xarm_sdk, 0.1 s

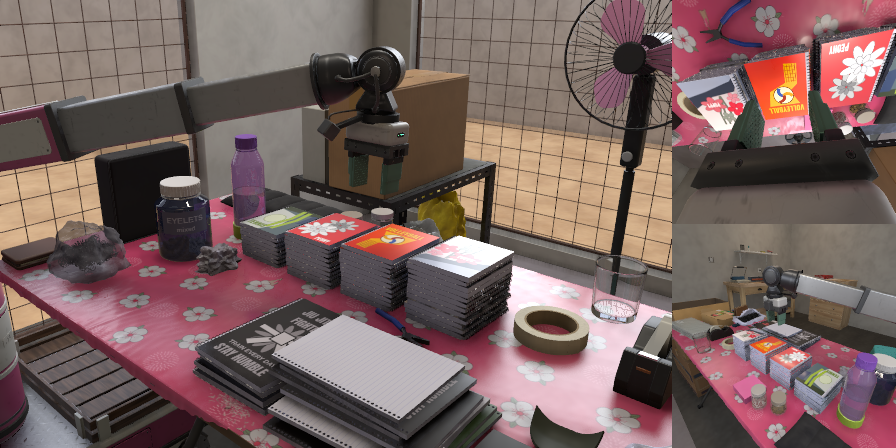R 389 -838 214, -7 0 -100, 0 100 0, 56. Camera -403 -1467 512, 70 63 -35, 67 -74 0
arm.set_servo_cartesian([388.8, -837.6, 213.9, 180.0, -3.8, 180.0])
arm.set_gripper_position(506)

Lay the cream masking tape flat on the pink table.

arm.set_servo_cartesian([402.1, -895.1, 204.2, 180.2, -5.6, 180.0])
